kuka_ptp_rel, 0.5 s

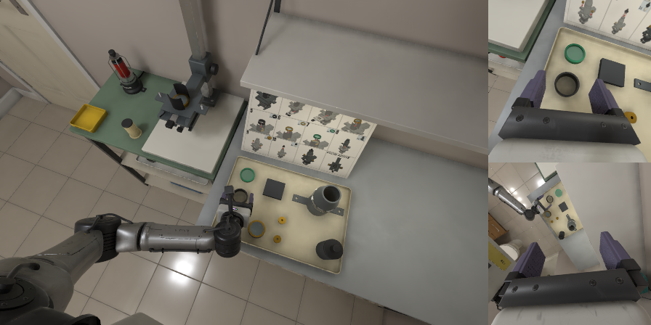R joints 125 6 -93 58 -59 100 -20, 554 18 711, 6 15 -99, 97 -23 2, 94. L joints 11 28 -67 111 -34 -83 -94, 391 124 80, 79 20 -57, 24 -97 -1, 74. Torso joints 632. Base. Head 24 66. Camera 214 24 818, 37 17 -91, 41 -91 0

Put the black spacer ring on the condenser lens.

L: PTP_REL {A1 0.45, A2 -0.47, A3 0.32, A4 -1.99, A5 0.24, A6 0.99, A7 0.70}
L: GRIP(70.3)
